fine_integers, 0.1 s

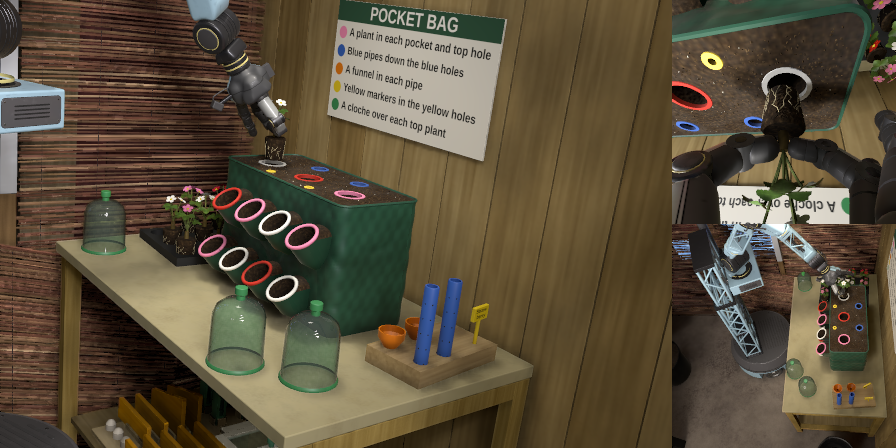R 621 -333 362, 50 -33 -80, 55 83 0, 7, tips 0 -17 158, 30 103 172, 0 14 160, -30 102 173. Camera -953 -1412 682, 84 47 -27, 52 -85 11
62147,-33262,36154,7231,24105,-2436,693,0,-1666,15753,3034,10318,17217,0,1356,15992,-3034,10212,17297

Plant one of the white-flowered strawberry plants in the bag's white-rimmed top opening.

62280,-33139,35005,7180,23984,-2490,0,0,-1316,15589,3034,9612,17560,0,836,15738,-3034,9793,17510
